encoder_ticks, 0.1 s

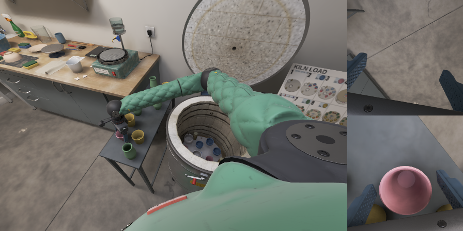R joints 67 31 -94 105 -109 71 -29, 662 20 561, -4 17 -99, 97 24 0, 91. L joints 150 87 -129 103 97 -109 16, 592 693 1052, 0 0 -100, 0 100 0, 110. Torso joints 802. Base. Head -30 50. Camera 129 -33 1267, 55 -32 -77, -50 -87 1
2808,2397,983,3237,806,2861,1722,91,3751,3039,578,3218,3152,808,2229,110,802,0,0,2048,1706,2617

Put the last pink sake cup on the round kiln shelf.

2808,2397,983,3238,807,2862,1723,85,3751,3039,578,3218,3152,808,2229,110,802,0,0,2048,1707,2617
